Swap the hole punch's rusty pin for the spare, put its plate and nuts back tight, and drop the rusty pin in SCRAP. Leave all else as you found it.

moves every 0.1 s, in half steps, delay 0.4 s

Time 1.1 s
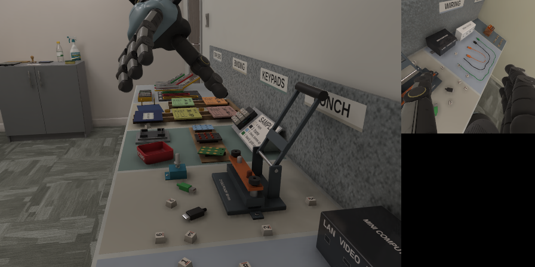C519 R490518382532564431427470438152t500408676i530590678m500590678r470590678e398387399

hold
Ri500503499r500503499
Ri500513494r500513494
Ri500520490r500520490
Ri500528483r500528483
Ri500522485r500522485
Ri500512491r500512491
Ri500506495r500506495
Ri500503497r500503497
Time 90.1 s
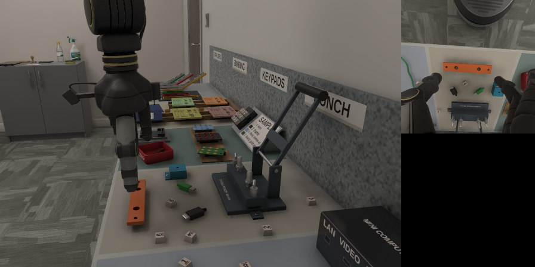C519 R465561389501600501485499599124t500426676i530625657m500573678r470619662e413412455

Rt500494499
Rt500495499
Rr500505496
Rt500494497i500499501m500504498
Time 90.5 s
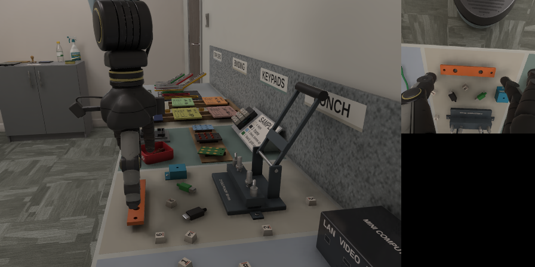C519 R466566389500600500485500599151t500414677i530625657m500588678r470619662e417416457

Rt500486491i500497501m500514492r500502497
Rt500478484i500495502m500522486r500503496
Rt500477483i500496502m500522486r500501498
Rt500483487i500498501m500516489r500503496
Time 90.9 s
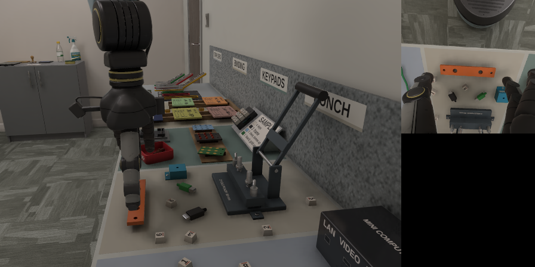C519 R466566390500600500485500599152t500408676i530625657m500591678r470619662e417416457

Rt500491492r500503496
Rr500503496
Rr500503496
Rm500501499r500503496
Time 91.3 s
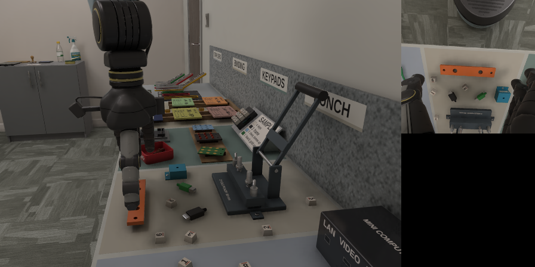C519 R466566390500600500485500599152t500390664i530620659m500610666r470619662e417416457

Rr500504495
Rr500504495
hold
hold
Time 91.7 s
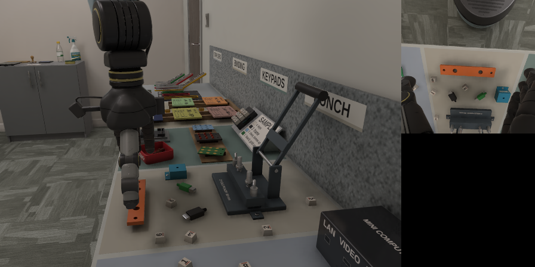C519 R466566390500600500485500599152t500381656i530619660m500618661r470616665e417416457

Rr500505495
Rr500505495
Rr500505495
Rr500505495
Rr500505495
Rr500506494
R500508500t500503503i500496502m500496502r500483508
R500528498t500506506i500492504m500492504
R499546496502500500500t500510509i500489507m500490507
R499552496t500512510i500489508m500489508r500496501
R500546498t500512510i500489508m500489508
R500536500t500511508i500494504
R500522500t500506504i500494504m500493504
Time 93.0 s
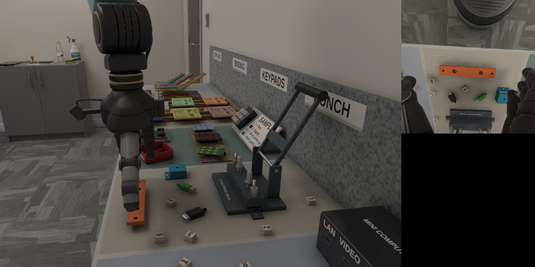C519 R466568390500600500485500599152t500382658i530615662m500615662r470602673e419418456

R500510498t500505503i500499501m500498501
Rt500506503i500498501m500498501r500498501
Rt500502501i500498501m500498501r500501500
R500498500t500503502i500495503m500495503r500497502
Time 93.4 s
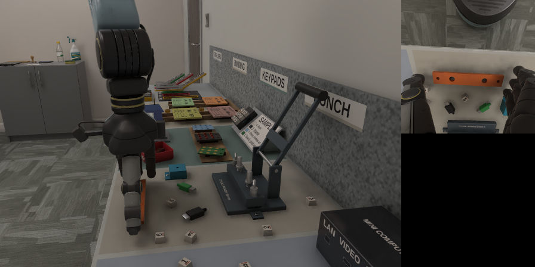C519 R466579389500600501485499599152t500396670i530602671m500602671r470598674e426424454

Rt500505503i500492505m500492505r500494503
Rt500509504i500490505m500490505r500490504
Rt500511503i500489504m500489503r500489503
Rt500509502i500489502m500493501r500491502
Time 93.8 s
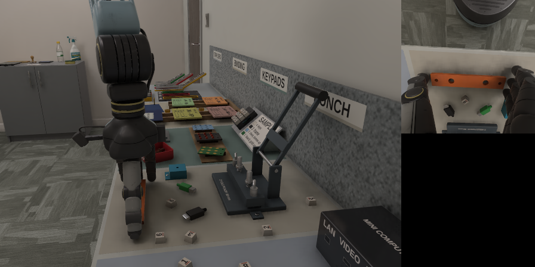C519 R466580389500600501485499599152t500401672i530600672m500599673r470597674e426424454

Rt500493497i500494501m500503499r500494501
R500500500t500488495i500495500r500495500
Rt500492497i500499500m500493502r500499500
Rt500507504i500493501m500483503r500493501
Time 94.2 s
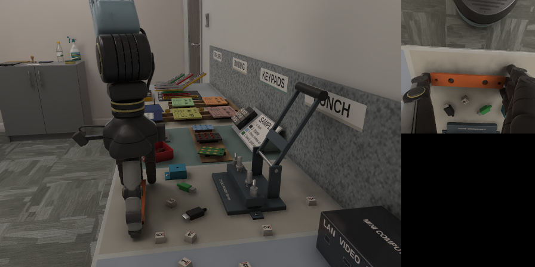C519 R466579389500600501485499599152t500408675i530590677m500591677r470588678e426424454

Rt500516507i500490501m500482503r500490501
Rt500518507i500489501m500486502r500489501
Rt500517507i500491501m500485503r500492501
Ri500494500m500481503r500494500
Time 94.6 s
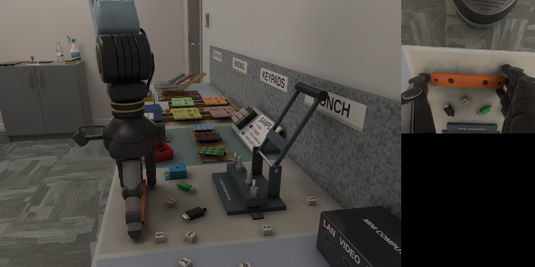C519 R466579389500600501485499599152t500400671i530582678m500592676r470581678e426424454

Rm500479504
hold
hold
hold
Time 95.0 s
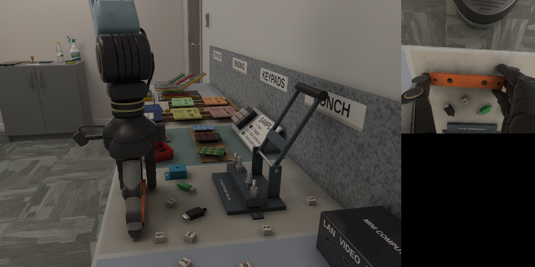C519 R466579389500600500485500599152t500406675i530571680m500587676r470571679e426424454

hold
R500488500
R502470500
R506444501
R517426505
R543426512t500513505m500478504
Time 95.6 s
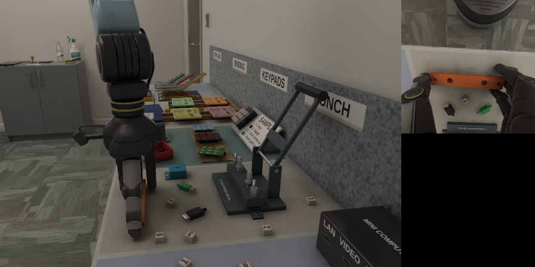C519 R466579389500600500485500599152t500405675i530567679m500586676r470567679e425424454

R571440520
R593466526
R602486528500498500500
R601498526
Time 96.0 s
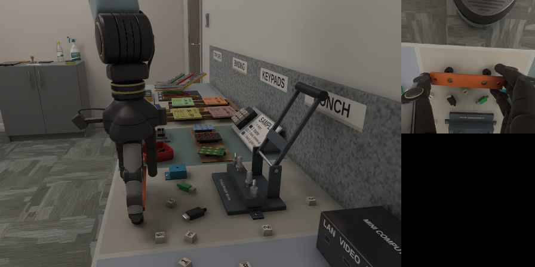C519 R467569389500600501485499599152t500405675i530567679m500586676r470567679e420418455

R597502525
R582502524
R570502520t500512505m500477505
R552500514
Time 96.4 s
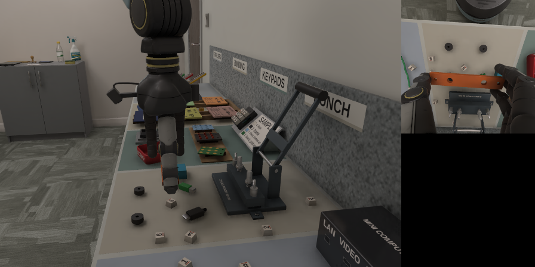C519 R484561394500600500485500599152t500405675i530567679m500586676r470567679e420422459

R535502509
R517500505
hold
hold
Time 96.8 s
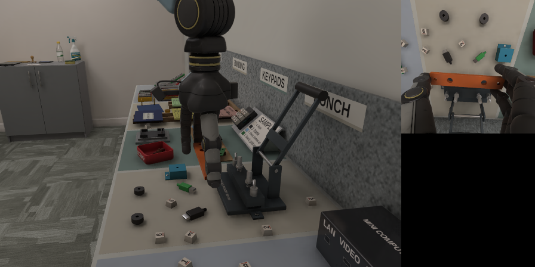C519 R502561399500600500485500599152t500405675i530567679m500586676r470567679e427430461

hold
R520500506500500498500
R537498511497500496500
R550500514
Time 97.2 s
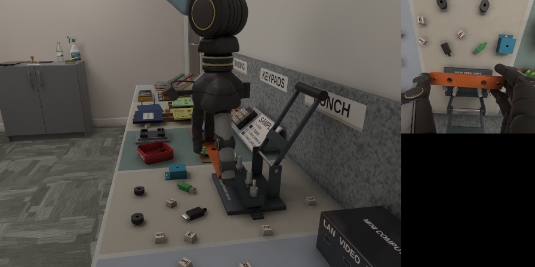C519 R507561400500600500485500599152t500404674i530567679m500585676r470567679e429433460

R550500514497500496500
R545506511497500496500
R534510507
R524512505
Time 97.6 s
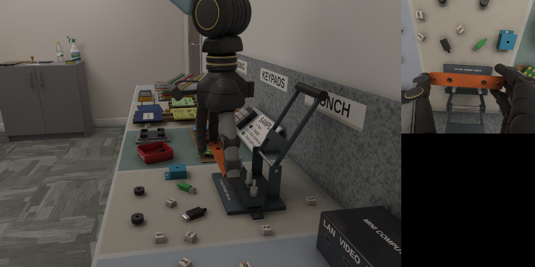C519 R511561401501600500484500599152t500404674i530567679m500585676r470567679e429434461

R513510502
R506508501
R502504500
R500504500
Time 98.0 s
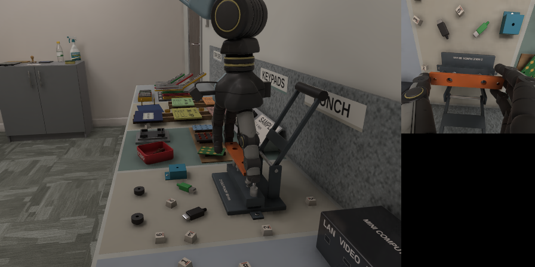C519 R520562404503600498485502599152t500404674i530567679m500585676r470567679e433440461

R500506500
R500510500
R500512500
R498514500
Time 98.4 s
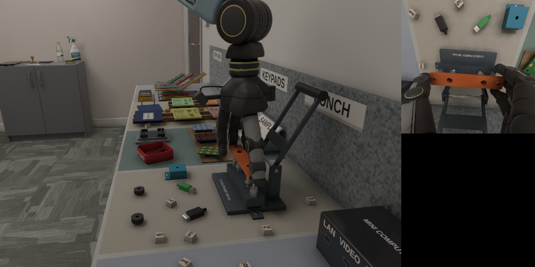C519 R522564404503600498485502599152t500404674i530567679m500585676r470567679e434442461

R498514500
R500516500
R500514500
R500514500
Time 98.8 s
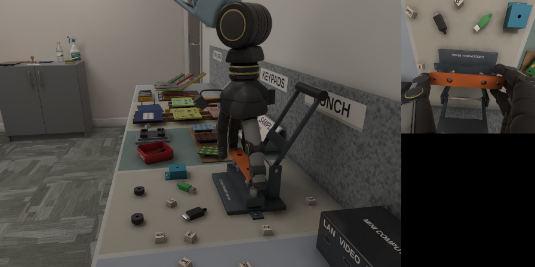C519 R522566404503600498485502599152t500404674i530567679m500585676r470567679e435443461

R500518500
hold
hold
R498510502t500518507m500484504
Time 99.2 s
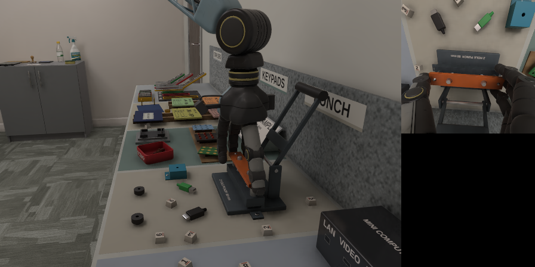C519 R522569404503600498485503599152t500404674i530567679m500585676r470567679e435444461

R497504505
R499504506
R500504508
R497506507
R495508507
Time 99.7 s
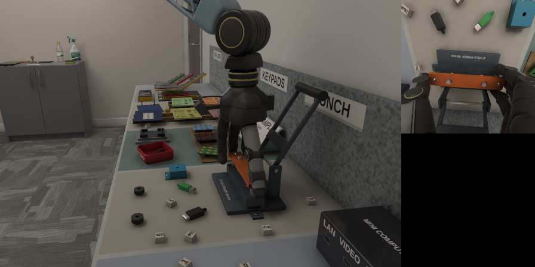C519 R522569404503600498485503599152t500404674i530567679m500585676r470567679e435444461

R497510505
R499514504
R499514504
R499516504
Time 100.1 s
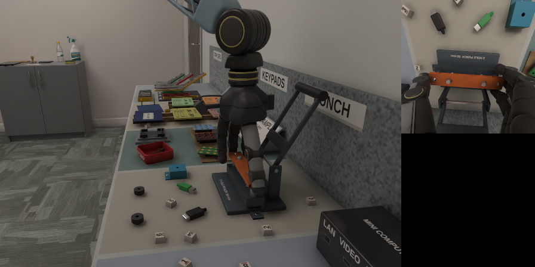C519 R522569404503600498485503599152t500404674i530567679m500585676r470567679e435444461

R499516504
hold
hold
R498508502
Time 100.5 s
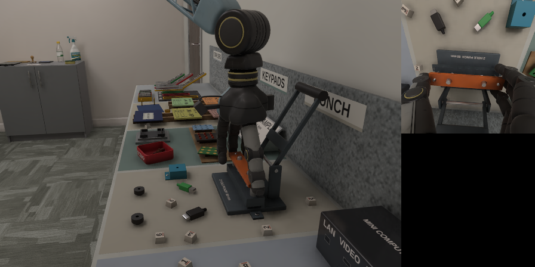C519 R522569404504600497485503599152t500404674i530567679m500585676r470567679e435444462

R498504500
R498504498
R498504498
R500506498
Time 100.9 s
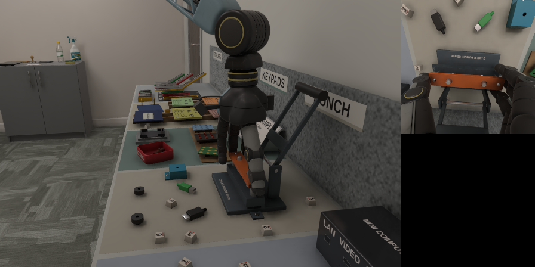C519 R522569404504600497485503599152t500404674i530567679m500585676r470567679e435444462

R502508500
R500510502t500515506m500481504
R498514502
R498514502
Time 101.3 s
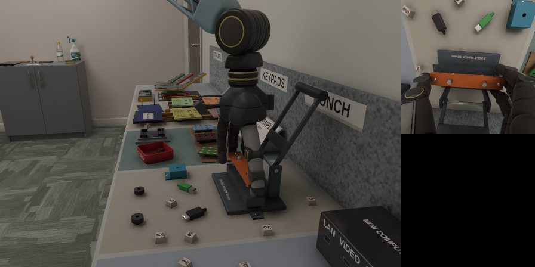C519 R522569404503600497485503599152t500406675i530567679m500587675r470567679e435444461

R499516504
hold
hold
hold
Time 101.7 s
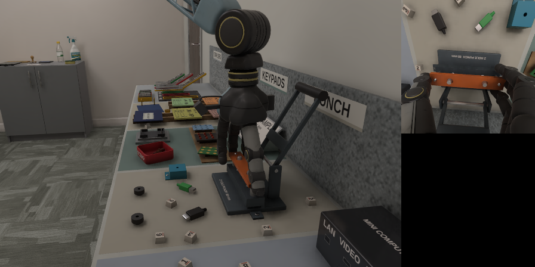C519 R522569404504600497485503599152t500405675i530567679m500587675r470567679e435444461

R499508504
R499504506
R500504508
R500504508
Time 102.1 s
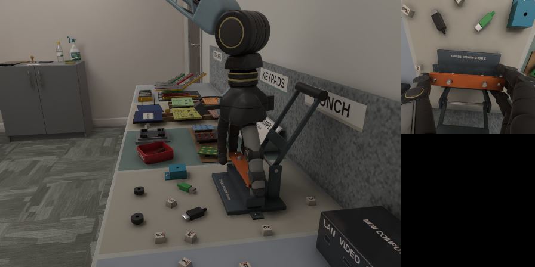C519 R522569404504600497485504599152t500405675i530567679m500586675r470567679e435445462

R498506509
R495508507
R497510507
R499512504
R499514504
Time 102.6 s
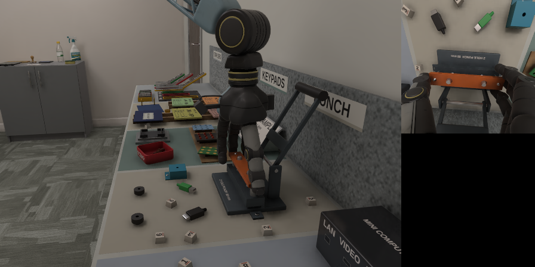C519 R522569404503600497485503599152t500404674i530567679m500585675r470567679e435444462

R499516504
hold
R499514504
hold
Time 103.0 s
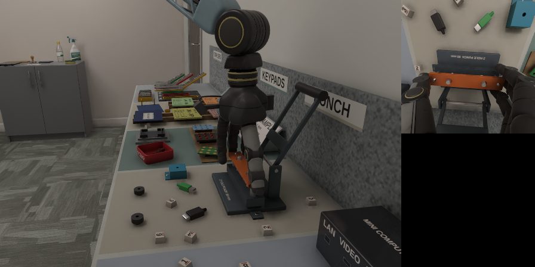C519 R522569404504600497485504599152t500404674i530567679m500585675r470567679e435444462

hold
R498508502
R498504500
R500504498
R499504496
hold
R502506498
R502506500m500480505
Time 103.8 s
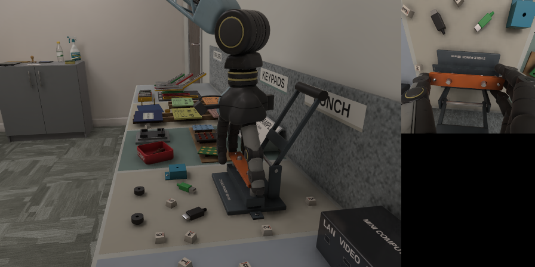C519 R522569404503600497485503599152t500404674i530567679m500585675r470567679e435444462

R498506502
R499506504
R499506504
hold
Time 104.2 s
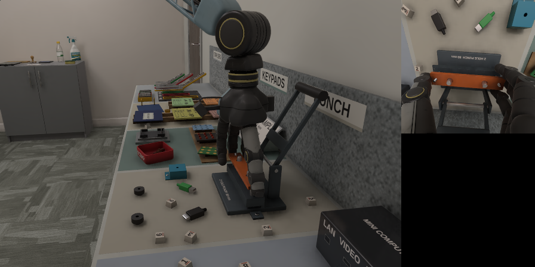C519 R522570404503600498485503599152t500406675i530567679m500587675r470567679e436445461

hold
R500500500500500500500
Rt500514505
hold
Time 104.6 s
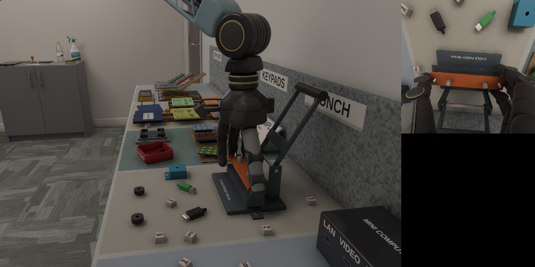C519 R522571404503600497485503599152t500406675i530567679m500587675r470567679e436445461

hold
Rt500511505m500482505
Rt500505502m500493502
Rt500500501m500501500
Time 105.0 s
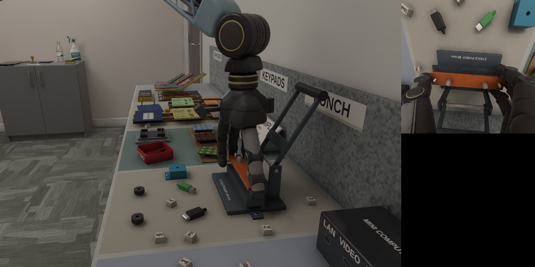C519 R522571404503600496485504599152t500406675i530567679m500587675r470567679e436446462

Rt500500499i500501500r500501500
Rt500500499i500502500m500501500r500502500
Rt500500499m500501500
Rt500498499i500503500m500502500r500503500
Rt500494497i500508500m500505501r500508500
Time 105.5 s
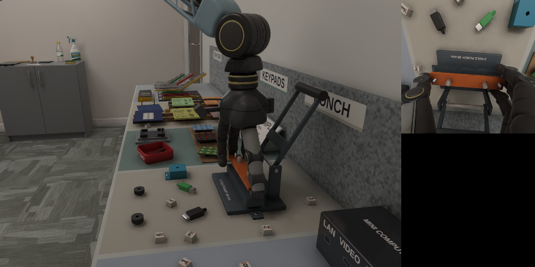C519 R522571404503600497485504599152t500404675i530567679m500587675r470567679e436445462

Rt500491495i500513500m500505501r500513500
Rt500490493i500518498m500506499r500518498
Rt500490493i500521494m500505497r500521494
Rt500495496i500516494m500504498r500517494
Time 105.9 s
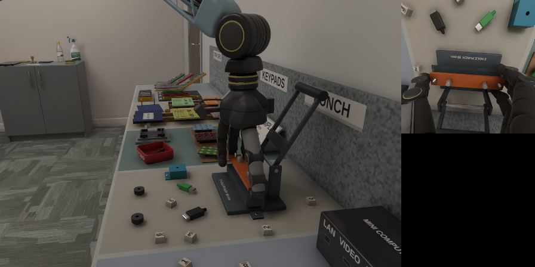C519 R522571404503600497485503599152t500403673i530569680m500590675r470569679e436445462

Rt500499499i500510496m500502499
Rt500502501
Rt500503502
Rt500503502
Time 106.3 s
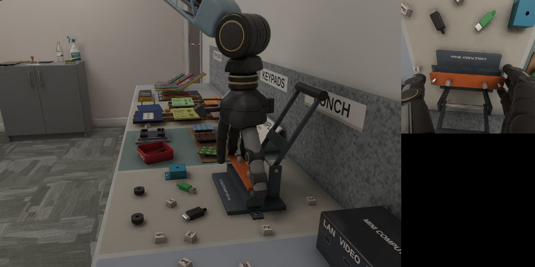C519 R522571404503600497485503599152t500394667i530588678m500597674r470588678e436445462

Rt500503502
Rt500503502
Rt500503502
Rt500503503
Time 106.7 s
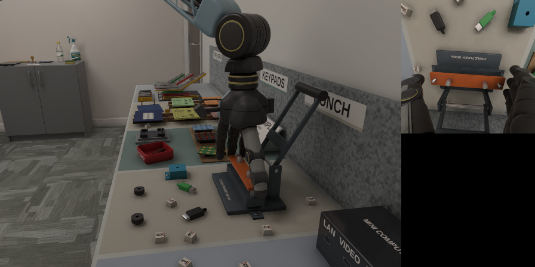C519 R522571404503600497485503599152t500393667i530598674m500599673r470598673e436445462

hold
hold
hold
R500502500t500501500
R498504502
